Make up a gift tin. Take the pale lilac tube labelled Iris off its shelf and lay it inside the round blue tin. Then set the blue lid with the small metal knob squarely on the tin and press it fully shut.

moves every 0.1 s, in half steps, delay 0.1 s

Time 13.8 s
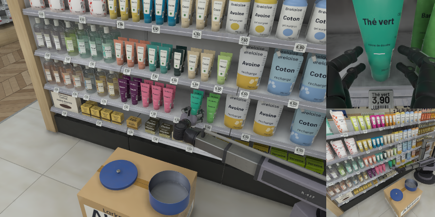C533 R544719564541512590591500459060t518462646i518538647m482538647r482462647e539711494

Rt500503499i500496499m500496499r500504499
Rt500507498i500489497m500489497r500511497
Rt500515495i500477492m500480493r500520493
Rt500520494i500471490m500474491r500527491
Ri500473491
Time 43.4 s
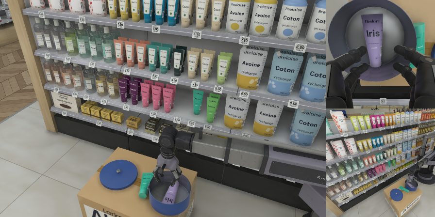C533 R498737455495600494409498542039t518473647i518528647m482528647r482472647e525676450

R399490533474542524500t500511497i500484495m500483495r500517495
R399484537476542526500t500503500i500497500m500497500r500503500
R401482541480538527500t500508499i500490498m500489498r500510498
R402478547480538529500t500498501i500504502m500505502r500496502
R404474549480538527500t500498501
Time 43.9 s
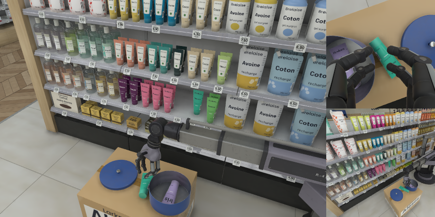C533 R474734463471594481429492570022t518480645i518518645m482517645r482482645e516676463

R408472551482536527500r500495502
R408468557482536527500
R411466560482536527500
R415464564480536525500
R423464565480534523500
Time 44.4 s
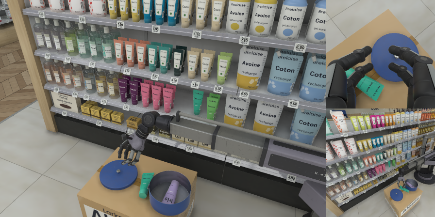C533 R447725478443579480460494592029t518477647i518522646m482523646r482477647e505676480

R438468558483530519500
R453474545487522515500
R476486524493512508500
R491494509
R500498500
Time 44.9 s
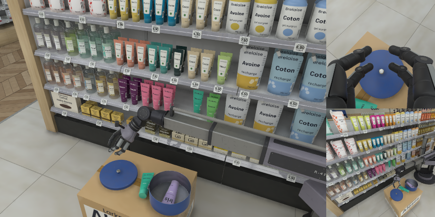C533 R437720488432571483476501597029t518477647i518522646m482523646r482477647e501676487

hold
hold
R500500500
R500504500
R500512500e502514498
R500526500e502528498
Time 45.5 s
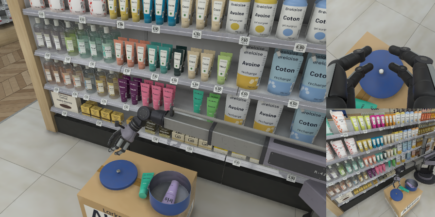C533 R437720488432571483476500597029t518477647i518522646m482523646r482477647e501676487

R500540500e500538498
R500552500e498546498
R500560500e494548498
R500560500500500502500e494548498
R500554500e498548500
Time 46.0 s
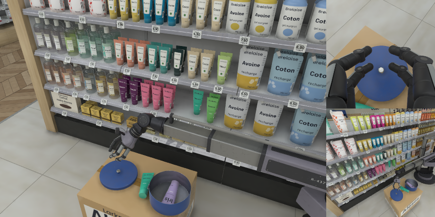C533 R437731488433572483476500597029t518477647i518522646m482523646r482477647e500686487

R500554500e500546500
R500554500e500546500
R500554500e500546500
R500554500e500548500
R500554500e500546500
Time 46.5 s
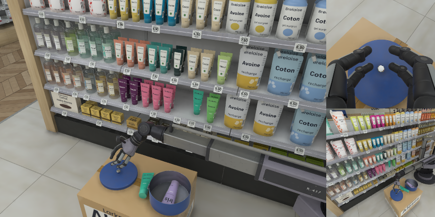C533 R437745488433572483476500597029t518477647i518522646m482523646r482477647e500701487

R500554500e498546500
R500552500e500546500
R500546500e504548500
R500534500e506540500
hold
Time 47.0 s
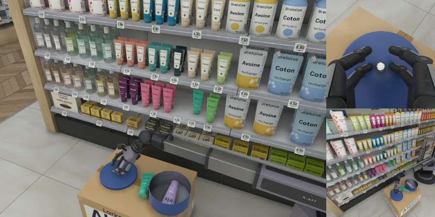C533 R437756488432571483476500597029t518477647i518522646m482523646r482477647e501713487

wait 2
R500500500
hold
Rm500495500r500505500
Rm500487496r500513496
Rm500487495r500513495
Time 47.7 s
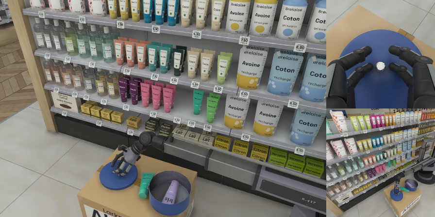C533 R437757488431571483476500597029t518477647i518522646m482522646r482478647e501713487

Rm500487495r500513495
Rm500487495r500513495
Rr500513495
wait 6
R500498500
R500490500e500490500
R500474500e500474500
R500456500e502460500
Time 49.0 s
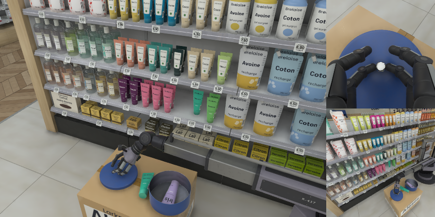C533 R437756488431571483476500597029t518477647i518522646m482516645r482484645e501713487

R500444500e506454500
R500438502e508452501
R502444500e506454500
R500444500e504454500
R500446500e502454498
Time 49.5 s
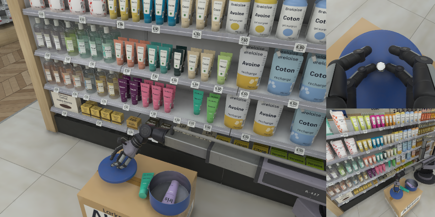C533 R437744488430569483476500597029t518477647i518522646m482516645r482484645e502701487

R500448500e500454500
R500452500e498452498
R500464500e494458498
R500480500e496476498
hold
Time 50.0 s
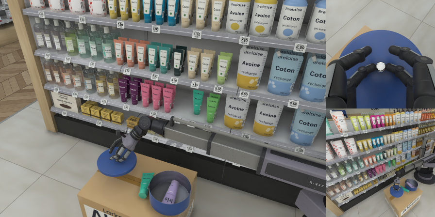C533 R437732488431570483476500597029t518477647i518522646m482516645r482484645e501689487

hold
hold
hold
R523500486
R548500471
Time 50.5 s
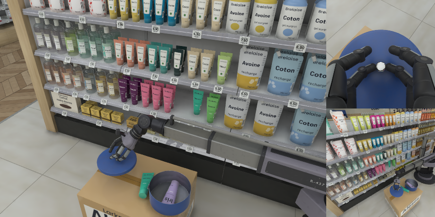C533 R437732488431571483476500597029t518477647i518522646m482516645r482484645e502688486

R571498457500502500500
R582500452
R590500446
R588500448
R588500448
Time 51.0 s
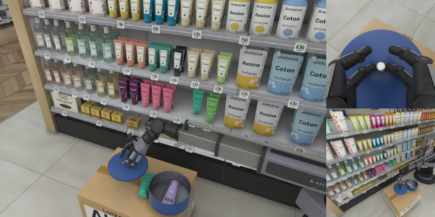C533 R454731478431571484477500597029t518477647i518522646m482516645r482484645e519688476

R588500448
R588500448500502500500
R588500448
R590500448
R590502448
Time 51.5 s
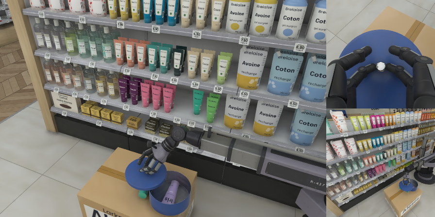C533 R477731465431570484478500597029t518477647i518522646m482516645r482484645e542688463

R590502450
R588500450
R573500459500502500500
R556500468
R529502484
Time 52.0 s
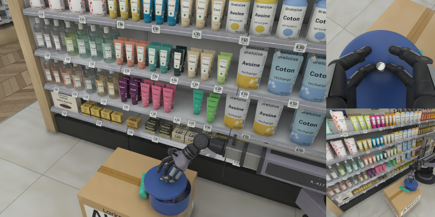C533 R501731452431570485479500598029t518477647i518522646m482516645r482484645e567688449

hold
hold
hold
hold
R500510500e500510502
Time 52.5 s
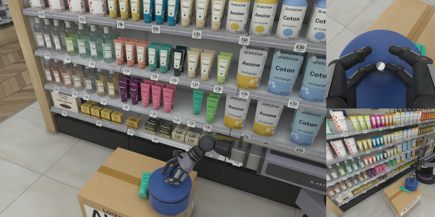C533 R503731450431571485479500598029t518477647i518522646m482516645r482484645e568688449

R500524500e500524502
R500536500e500536502
R502534500e500534502
R502520500e500520502
hold
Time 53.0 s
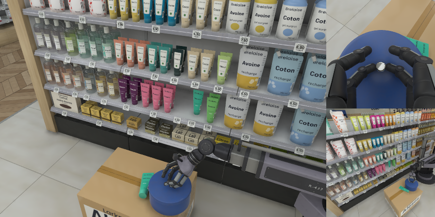C533 R503737450431571485479500598029t518477647i518522646m482516645r482484645e568694449

hold
R500502500
R500508500
R500512500
hold
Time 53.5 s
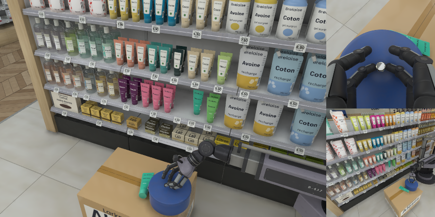C533 R503739450431571485479500598029t518477647i518522646m482516645r482484645e568695449

R500504500
hold
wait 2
R500504500r500510496
hold
hold
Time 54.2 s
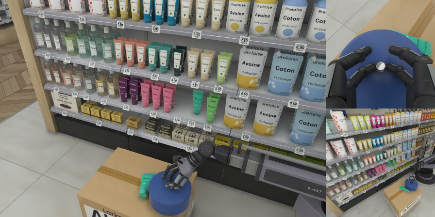C533 R503740451430570485479500598029t518477647i518522646m482516644r482484644e568696449

R500504498
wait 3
R500506498
hold
hold
R500506500r500506498
hold
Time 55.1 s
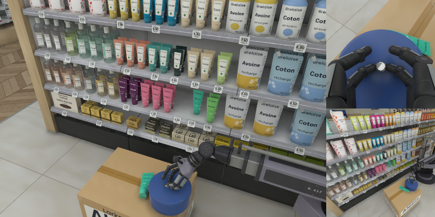C533 R503740450430570485479500598029t518477647i518522646m482516643r482484643e568697449

hold
Rm500493498r500507499
hold
R500498498e500494500
R500490498e500486500
R500484498e500482500
hold
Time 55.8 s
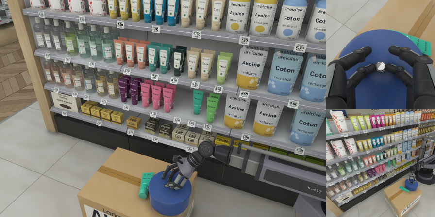C533 R503739450431571485479500598029t518477647i518522646m482516644r482483644e568695449

hold
Rm500493498
Rr500506498
hold
R500498500r500506499
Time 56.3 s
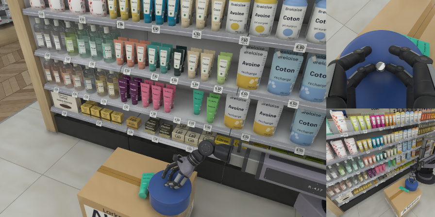C533 R503738450431571485479500598029t518477647i518522646m482516644r482483644e568694449

R500488500e500488502
R500476500e500474502
R500468500e500466502
R500474500e500474502
hold
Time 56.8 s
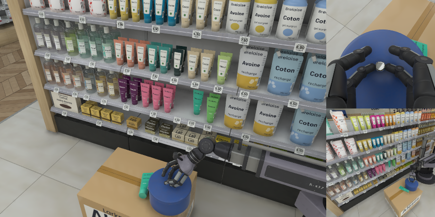C533 R503734450431571485479500598029t518477647i518522646m482515644r482483645e568691449

hold
hold
hold
R502500502
hold
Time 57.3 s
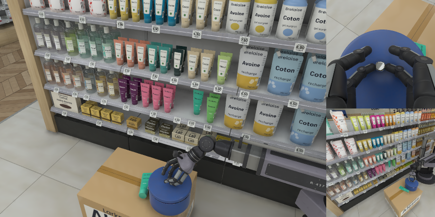C533 R503732450431571485479500598029t518477647i518522646m482515644r482483645e568689449

hold
hold
R500506500
R500518500e500518502
R500532500e500532502
R500536500e500536502
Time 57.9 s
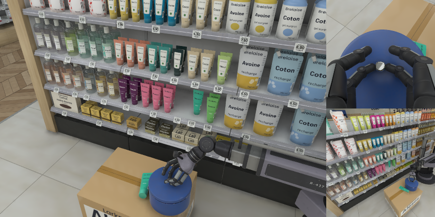C533 R503734451431571485479500598029t518477647i518522646m482515644r482483645e568690449

R500528500e500528502
hold
hold
hold
Rr500506499
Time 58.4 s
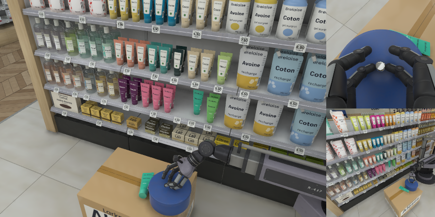C533 R503739451431570485479500598029t518477647i518522646m482516644r482483645e568696449

Rr500505499
Rm500493498
R500506500
R500510500
hold
R500506500r500503500
Rm500495499
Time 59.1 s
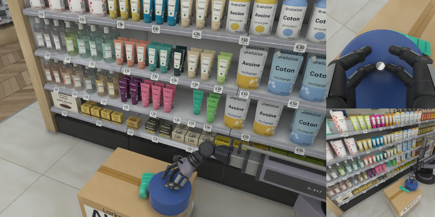C533 R503740451430570485479500598029t518477647i518522646m482516644r482483644e568697449

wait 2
R500508500
R500510500r500502500
R500512500
hold
R500512498
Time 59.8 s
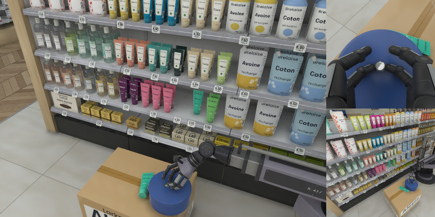C533 R503740451430570485479500598029t518477647i518522646m482515643r482482643e568697449

R498504500500500500500
Rr500502501
Rm500497500
R498504500
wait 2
R498500500
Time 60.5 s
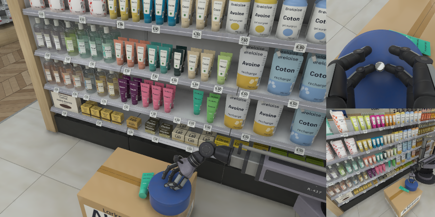C533 R503740451429569485480501598029t518477647i518522646m482515642r482482642e569698449

R498498500
hold
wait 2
R498498500r500501501
R498496500
hold
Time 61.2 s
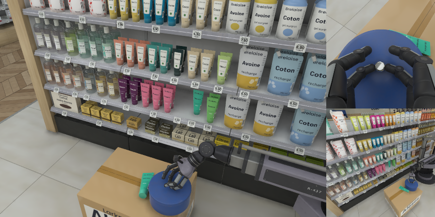C533 R503740451430570485479501598029t518477647i518522646m482515643r482482643e569697449

R498498500500500500500r500502500
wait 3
R498496500
hold
hold
Rm500498499
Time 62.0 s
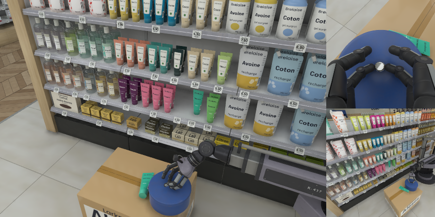C533 R503739451430570485479501598029t518477647i518522646m482515644r482481645e568696449

Rm500498500
Rr500502500
hold
hold
R500498500
hold
R500496498
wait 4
R500500500r500501500
R500498500m500498500
hold
hold
hold
R500494500
hold
hold
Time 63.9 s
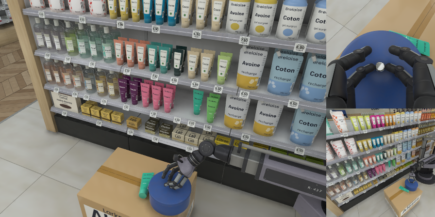C533 R503738451430570485479501598029t518477647i518522646m482516645r482481645e568695449

hold
hold
R498504500
R498508500
R500508500
hold
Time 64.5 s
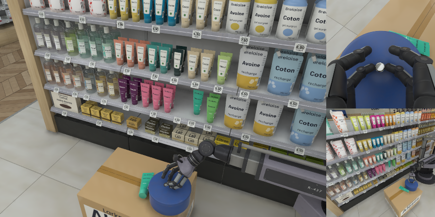C533 R503739451430570485479501598029t518477647i518522646m482516645r482481645e568696449

hold
Rm500495501r500505501
Rm500487495r500512496
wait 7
R500500500
R500498500
R500496500
hold
hold
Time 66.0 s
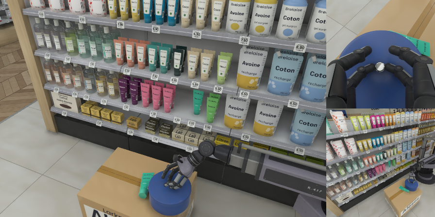C533 R503739451430569485479501598029t518477647i518522646m482514645r482482645e568696449

hold
R500498500
R500486500e500486500
R500466500e500468500
R500450500e502454500
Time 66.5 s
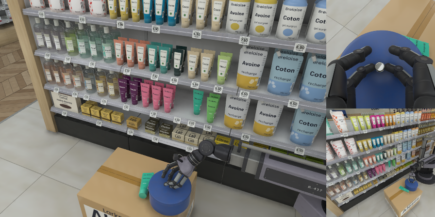C533 R503737451430570485479501598029t518477647i518522646m482514645r482482645e568695449

R500444500e504452500
R500446500e504454500
R502456500e498454500
R502472500e498470500
R500490500
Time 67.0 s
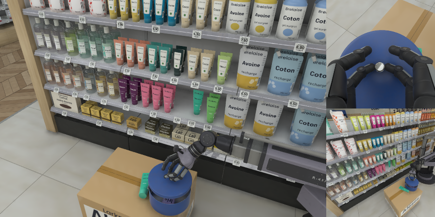C533 R503724451430570485479501598029t518477647i518522646m482514645r482482645e569683449

hold
hold
hold
hold
R500504500
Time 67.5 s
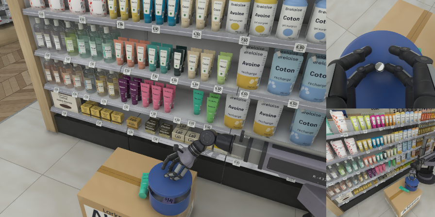C533 R503724451430570485479501598029t518477647i518522646m482514645r482482645e568681449

R500518500e500518500
R500536500e500534500
R500550500e498546500
R500554500e496548500
R500552500e498546500
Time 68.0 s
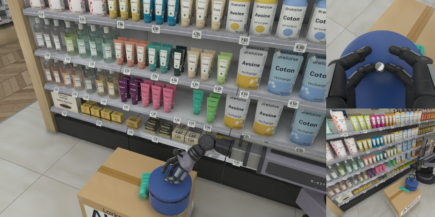C533 R503732451430570485479501598029t518477647i518522646m482514645r482482645e568687449

R500544500e502546500
R500528500e502532500
hold
hold
hold
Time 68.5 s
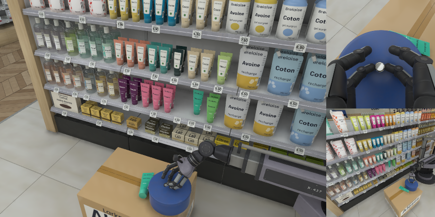C533 R503739451430569485479501598029t518477647i518522646m482514645r482482645e568696449

hold
Rm500507500r500492500
Rm500506498r500493499
Rm500506498r500493499
Rm500509500r500495500
Rm500507503r500499502
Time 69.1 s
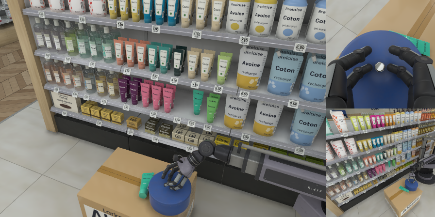C533 R503739451430570485479501598029t518477647i518522646m482520643r482475644e568696449

Rm500503503
Rm500500502r500502502
Rm500499501
Rm500499501r500502501
Rm500498501r500503500
R500502500m500497502
Rr500504499
Rm500497501
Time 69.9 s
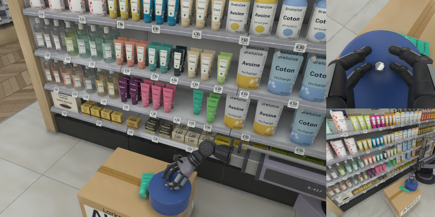C533 R503739451430570485480500598029t518477647i518522646m482524647r482476647e568696449

R498506498m500498500r500501500
R498508498m500499500r500498500
hold
Rr500495501
Rr500493502
Rr500491502
Rr500490502
Rr500489502
R500508496
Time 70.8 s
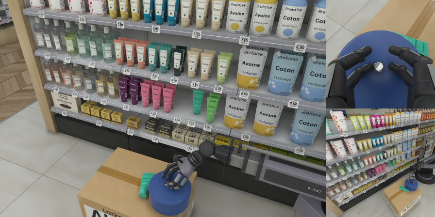C533 R503739452429569486480499598029t518477647i518522646m482523646r482477646e568697449

R500510496
hold
Rr500498502
Rr500499502
hold
R500510496r500499502
hold
R498504500500500500500m500499501r500498502
